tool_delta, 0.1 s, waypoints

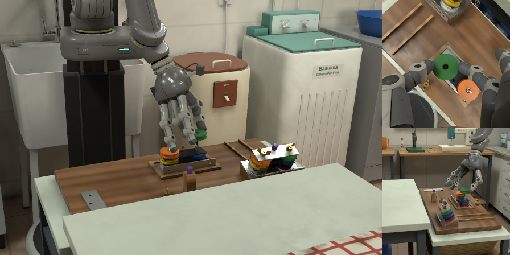R 25 513 1276, 48 86 -19, -38 0 -93, 45, tips 0 -36 175, 30 96 176, 0 32 177, -30 95 176. Camera 1439, 1 37 93, 100 -3 0

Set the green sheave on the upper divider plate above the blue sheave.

R492500513500500500485t500514497i500500500m500481494r500500500
